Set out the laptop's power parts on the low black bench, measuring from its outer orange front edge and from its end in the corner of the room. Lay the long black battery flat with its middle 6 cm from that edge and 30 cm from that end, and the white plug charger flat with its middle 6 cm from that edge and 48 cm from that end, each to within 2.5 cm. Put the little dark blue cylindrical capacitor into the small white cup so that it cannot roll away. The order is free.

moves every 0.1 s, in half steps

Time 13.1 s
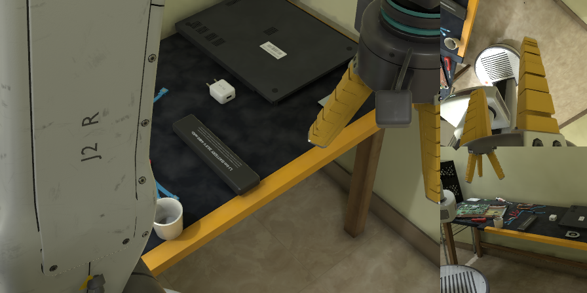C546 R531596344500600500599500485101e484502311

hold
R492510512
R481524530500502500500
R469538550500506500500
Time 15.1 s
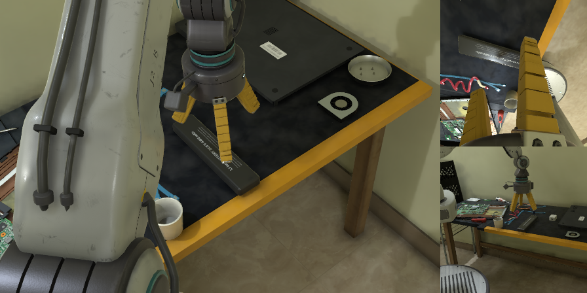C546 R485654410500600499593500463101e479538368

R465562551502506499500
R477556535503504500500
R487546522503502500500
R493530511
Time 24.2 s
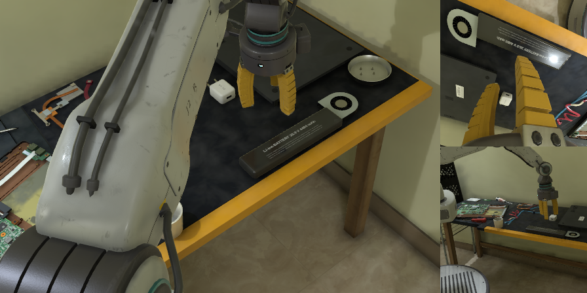C546 R506658436503599512471512405053e489560376

R440494578516484497460
R440500578517484496462
R443504575516486497500
R449512567514488498500
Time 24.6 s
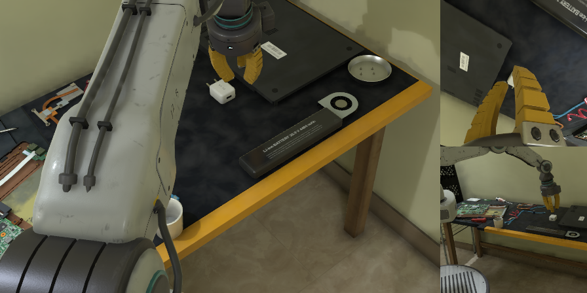C546 R494658453504597523482523404019e481569380

R456518556514488498500
R469522540511492498500
R480522525507496499500
R489516512
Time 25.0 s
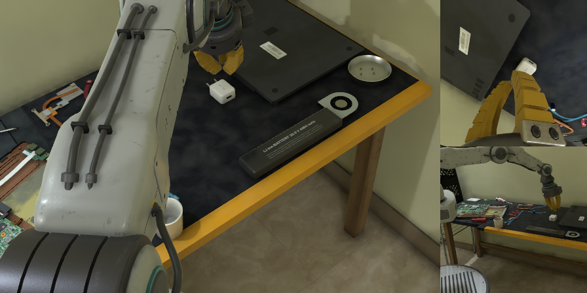C546 R487663462504595530488530405006e477580382

hold
R500498500500500500508
R502498499
hold
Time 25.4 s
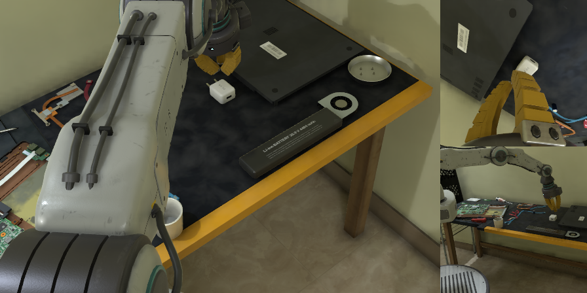C546 R486663463504595530488531406006e477581382

hold
hold
hold
hold
R499518498
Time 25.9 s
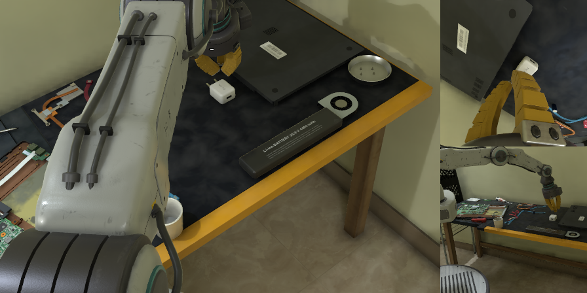C546 R486664463504595530488531406006e477581382

R499536498
R499540498
R499528498
R499514490
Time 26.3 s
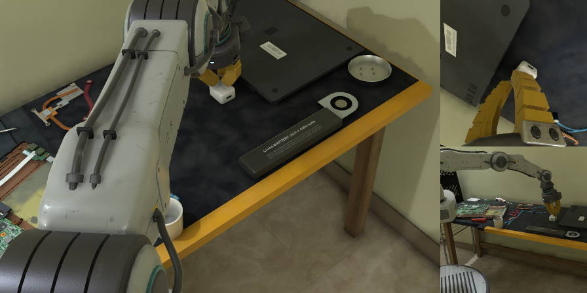C546 R486670462504595531488531406006e477588382

R500508476
R499506462500500500500
R497506447
R495506439
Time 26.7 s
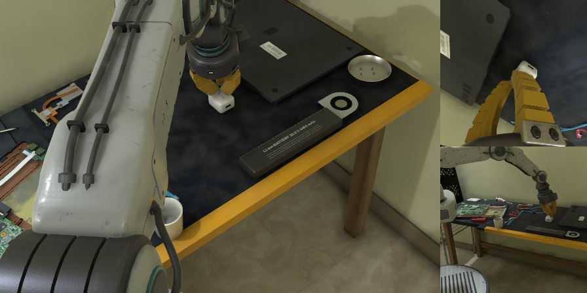C546 R485670456504595531488532406006e477575382

R495504439
R496504446
R497502460497500500540
R498488476498500501540
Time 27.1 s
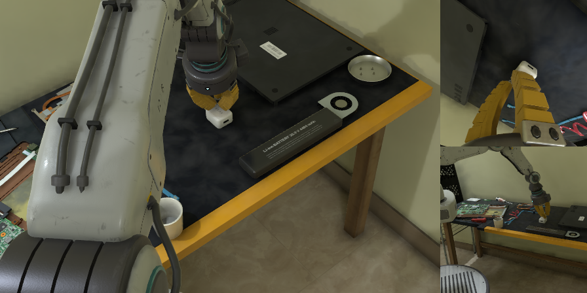C546 R484670445504595531489531406006e477565380

R500474487497498500540
R500472497492494499540
R500484497482488500540
R502492496476484500540
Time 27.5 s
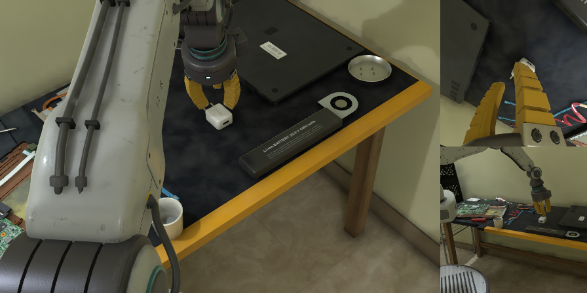C546 R484666444503597522495523403040e477563380

R502496496473482499538
R502496496472484501500
R502496496474484501500
R502498490483488502500
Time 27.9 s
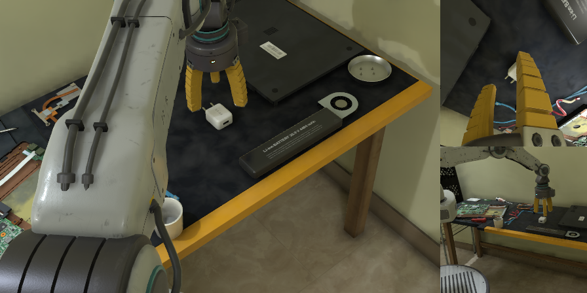C546 R484665443501600504507504400074e477573382

R503500485489492502500
R502500490
hold
hold
hold
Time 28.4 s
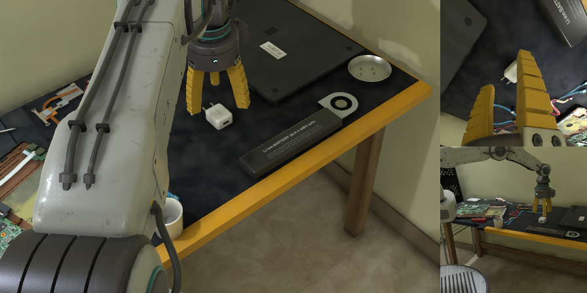C546 R485665442500600500509500400075e477575382

R500514500500498500500
R500530500500496500500
R500538497500494500500
R502536499500496500460
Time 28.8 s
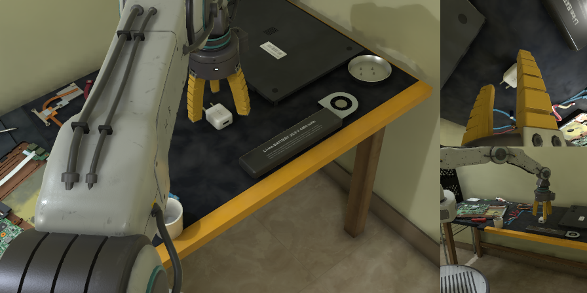C546 R485669442500600500511500401075e477580382

R501530502500498500460
R501522502500500500460
R501510502500500500460
R500504500500500500460
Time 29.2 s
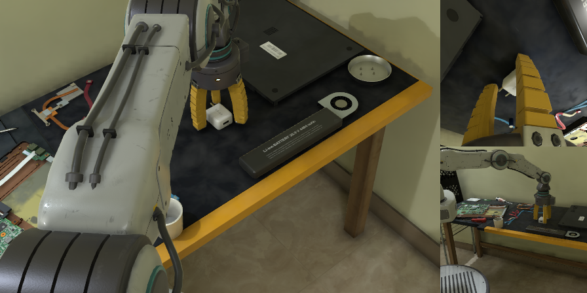C546 R485675442500600500513500401060e477586382

R502500499502500499460
R502500499502500499460
R500498500500500500460
R500498500500500500490
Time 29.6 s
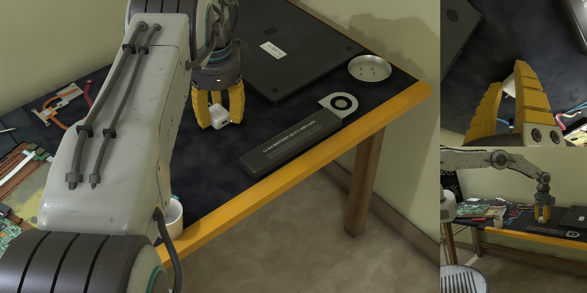C546 R485675442500600500513500401043e477586382

R500500500500500500490
R502500499500500500490
R502500499500500500490
hold
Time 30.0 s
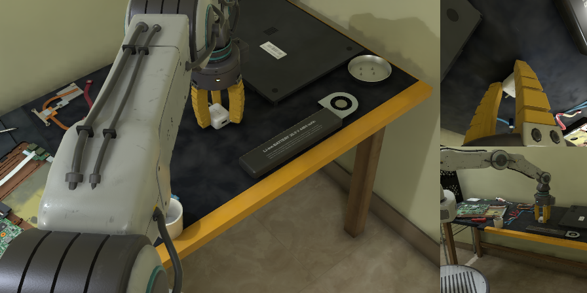C546 R485675442500600500513500401043e477586382

hold
R501478492
R502458480
R503452463
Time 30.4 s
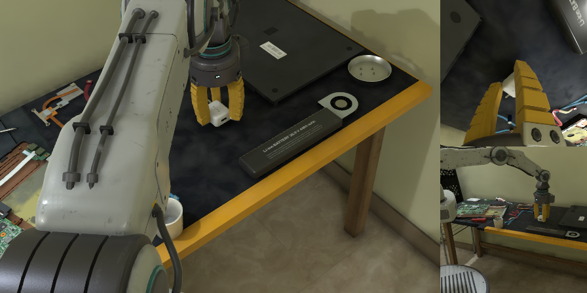C546 R485671440500600500513500401043e477578382

R503462445
R502468432
R501480415
R500492402
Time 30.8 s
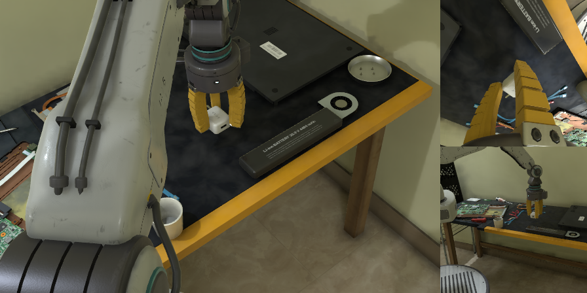C546 R485665426500600501513501401043e478558378

R501500399
R502506404
R504516412
R503526426
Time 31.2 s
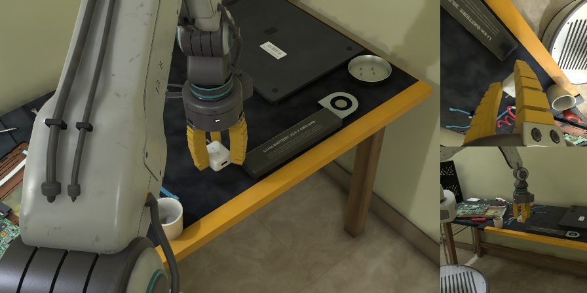C546 R485666406500600501513501401043e480547374

R501538446
R498540464
R499534480
R501522492
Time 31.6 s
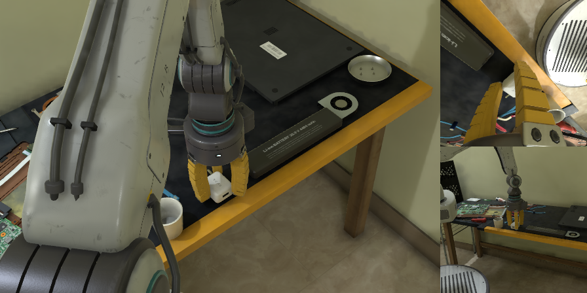C546 R485674397500600500513500401043e481551375

R502510496
R502502499
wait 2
R500500500500500500517
hold
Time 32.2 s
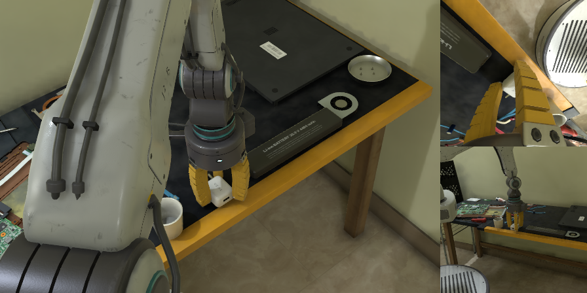C546 R485675397500600500513500401043e481552375

hold
hold
hold
hold
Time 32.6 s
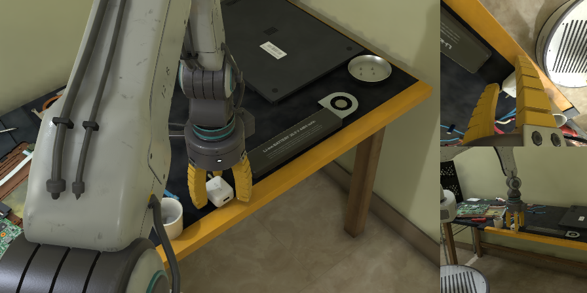C546 R485675397500600500513500401059e481552375

hold
hold
R497476503500498500477
R492450509
R479438528503494500500
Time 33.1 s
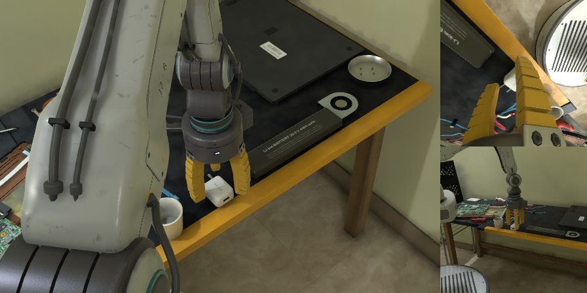C546 R484670398500600500514500401059e480548374

R469440547504492499500
R459458566504490499500
R452478576504490499500
R443494581503490500500
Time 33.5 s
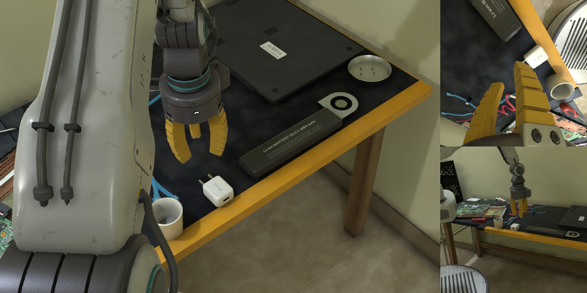C546 R476661411500600503520503402038e473544373

R438498585504490499500
R438498587506488500500
R441496585506490500500
R444498582506490500500
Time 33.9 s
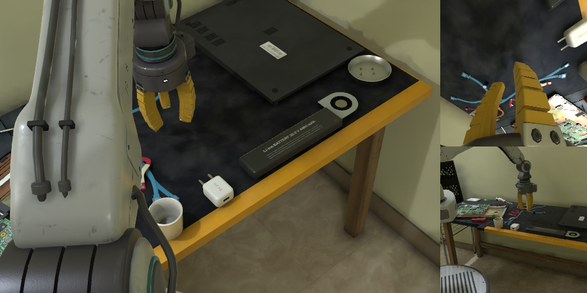C546 R463660430500600506528506404037e464554378

R446504578506490500500
R451510571506490500500
R456516562506492500500
R470520544503494500500
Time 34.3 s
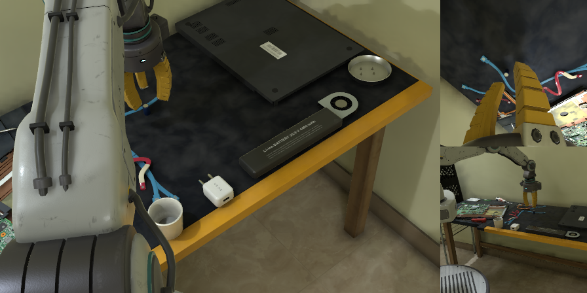C546 R452663445499600508535508407037e458570382

R482522526503496500500
R493514511
R498504504
hold
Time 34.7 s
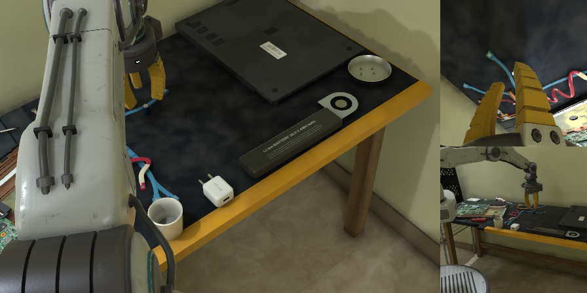C546 R449666449499600509536509407037e457578382

hold
hold
hold
R503498500
hold
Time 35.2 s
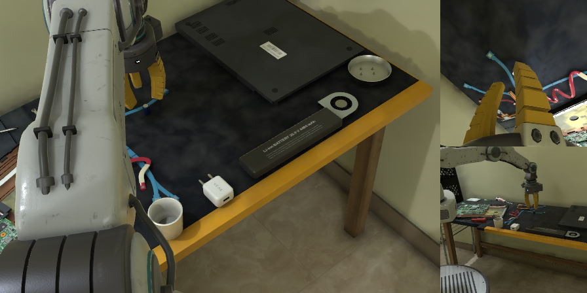C546 R449666449499600510536509407037e457578382

R503498500
hold
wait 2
R501522502
R503546503500500500462
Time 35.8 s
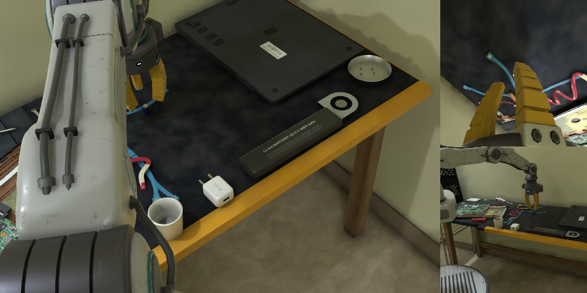C546 R449669449499600509536509407037e457580382

R501550502
R501534502
R501518502
hold
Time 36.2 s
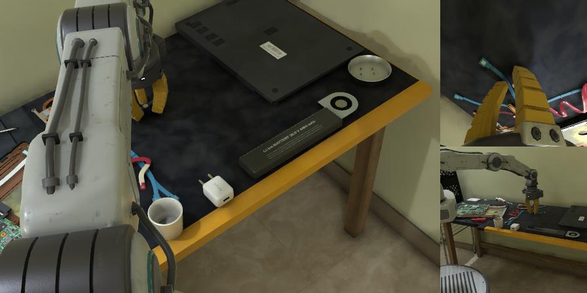C546 R449676449499600509536509407019e457590382

hold
R502498499
hold
hold
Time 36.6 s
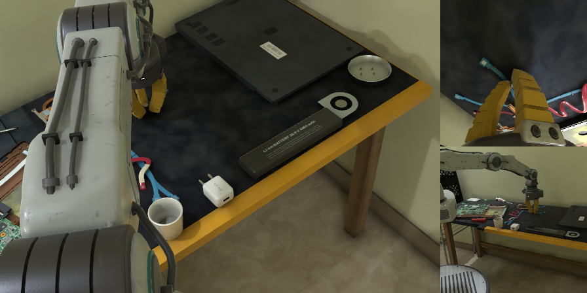C546 R450675449499600510536509407010e457590382

hold
hold
R502470496
R504442489
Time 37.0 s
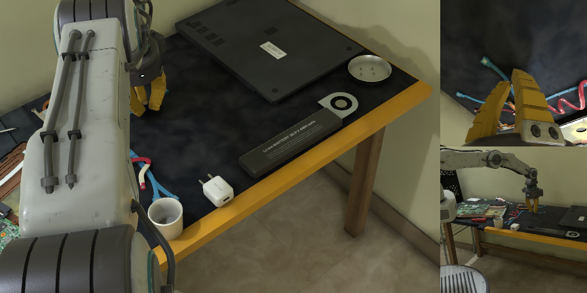C546 R450671449499600510536510407010e457587383

R508426472497500500500
R511430454
R513442439497500500500
R516466420494500500500
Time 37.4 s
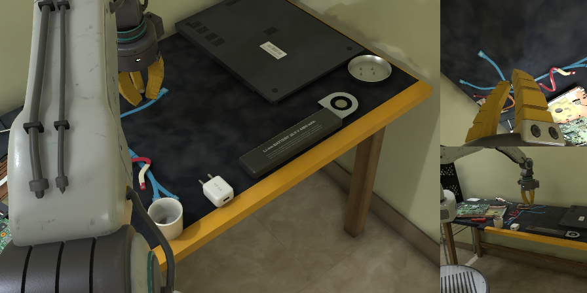C546 R451659441499600509536508407010e458562380

R517486406
R521492398494500500500
R524494393494500500500
R527498390492500499500
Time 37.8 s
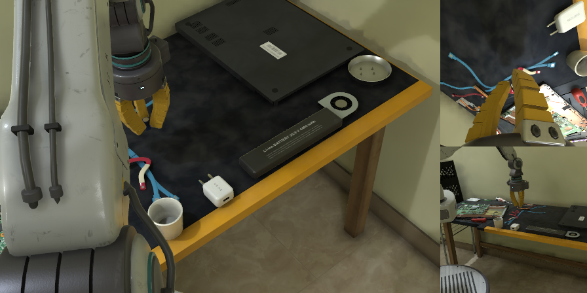C546 R456657417500600506536505407010e460545373

R527500390
R527504387494500500500
R527508390494500500500
R523510401494500500500
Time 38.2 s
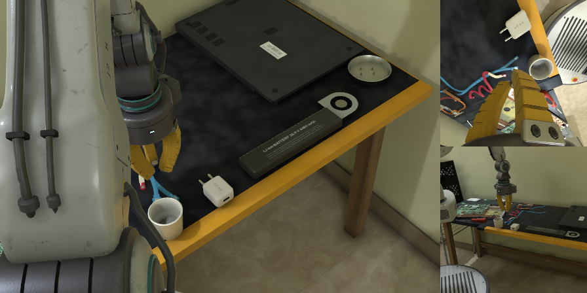C546 R461658393500600502536502407010e463536368

R519512418494500500500
R515516440
R511516461
R506510479
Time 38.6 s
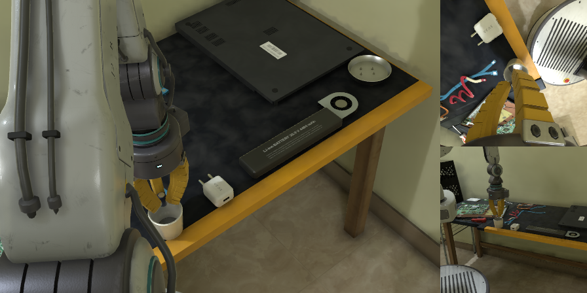C546 R464661382500600500536500407010e465535367

hold
hold
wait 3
R500502500
hold
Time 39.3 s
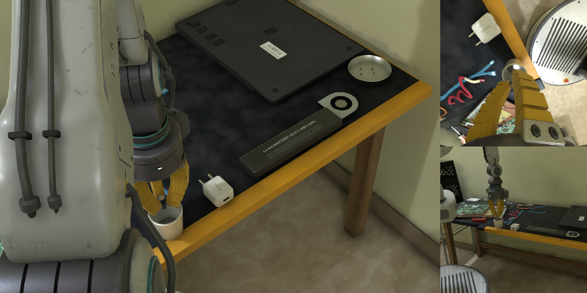C546 R464661381500600500536500407010e465535368

hold
R503508500
R503518500
R501518502
